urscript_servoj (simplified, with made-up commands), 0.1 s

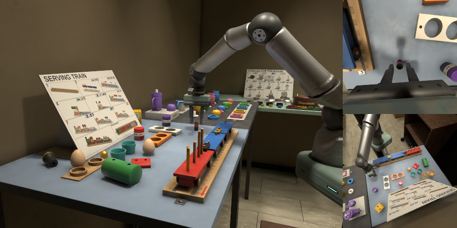R joints 9 41 -49 95 35 61 49, 436 -372 43, 0 0 -100, 88 -47 0, 34. Torso joints 393. Camera 742 759 318, -16 -97 -20, -99 16 1
servoj([0.1641, 0.7122, -0.8579, 1.6528, 0.6025, 1.0619, 0.8513])
rq_move(177)
set_torso([0.393])

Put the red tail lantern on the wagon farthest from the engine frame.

servoj([0.1717, 0.7272, -0.8441, 1.6649, 0.6172, 1.0358, 0.8400])
